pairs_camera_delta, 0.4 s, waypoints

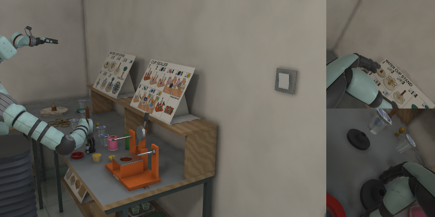R -418 234 1827, 0 96 27, 6 -27 96, 72, tips 13 -3 104, 18 81 105, 3 82 105. L -666 -410 1954, 99 12 10, 7 23 -97, 81, tips 13 10 103, 18 -89 104, 3 -89 105. Base. Camera 731, 0 -96 -27

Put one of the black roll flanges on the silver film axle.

R: position x=+0 y=+1 z=+0 rotation rx=-0.2 ry=+0.0 rz=+0.0 grip=-16 thumb thumb_x=+0 thumb_y=+8 thumb_z=+0 index index_x=+0 index_y=-10 index_z=+0 middle middle_x=+0 middle_y=-7 middle_z=+0 | L: position x=+0 y=+0 z=+0 | base forward=+0 left=+0 turn_left=+0.0
